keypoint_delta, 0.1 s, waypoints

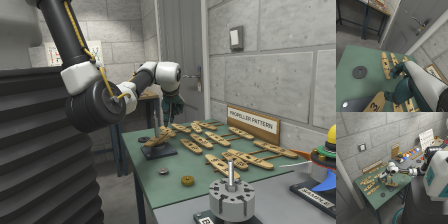R -17 233 847, -14 99 4, 24 -1 97, 43, tips 15 18 124, 24 76 125, 6 76 125, -10 40 66, -22 39 59. Base. Camera 322, -2 22 97, 100 7 0

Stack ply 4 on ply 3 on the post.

R511510530491500505524501502t500500500i500500500m500500500r500500499l500500501 B501500500
